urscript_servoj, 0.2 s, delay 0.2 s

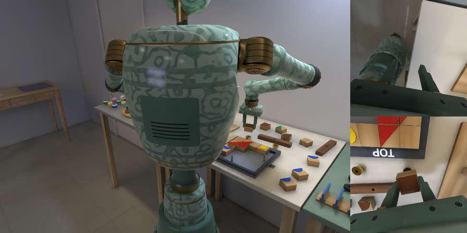R joints 64 49 -91 96 91 -82 91, 428 -268 84, 1 0 -100, 28 96 0, 43. L joints 57 37 -98 123 79 -99 -5, 273 125 86, 1 1 -100, 81 -58 1, 49. Torso joints 451. Base. Camera -774 -186 628, 89 25 -38, 25 -97 -4
servoj([1.1212, 0.8514, -1.5934, 1.6676, 1.5915, -1.4376, 1.5864]) # right
rq_move(156) # right
servoj([0.9893, 0.6489, -1.7054, 2.1413, 1.3832, -1.7325, -0.0820]) # left
rq_move(142) # left
set_torso([0.451])
set_base([0.000, 0.000, 0.0000])

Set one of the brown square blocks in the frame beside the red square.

servoj([1.0112, 0.9935, -1.6749, 2.1288, 1.3636, -1.4920, 2.1477]) # right
rq_move(178) # right
servoj([0.9892, 0.6486, -1.7059, 2.1419, 1.3827, -1.7334, -0.0807]) # left
rq_move(140) # left
set_base([0.000, 0.000, 0.0001])
